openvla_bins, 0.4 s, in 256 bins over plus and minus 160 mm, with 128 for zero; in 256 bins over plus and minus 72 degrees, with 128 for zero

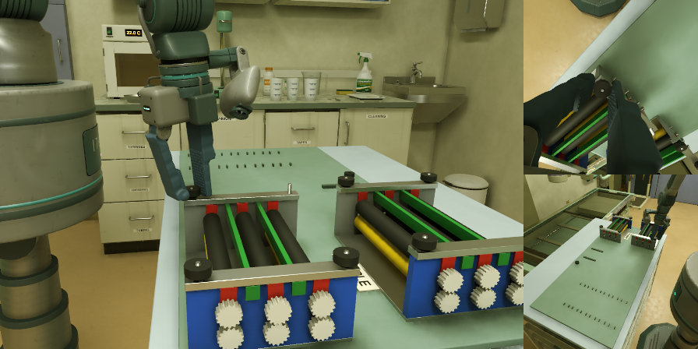R -90 18 589, 7 94 34, 75 -27 61, 24. Base. Camera 296, 1 -96 -28

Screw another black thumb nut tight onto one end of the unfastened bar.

129 130 121 127 205 150 1 128 128 128
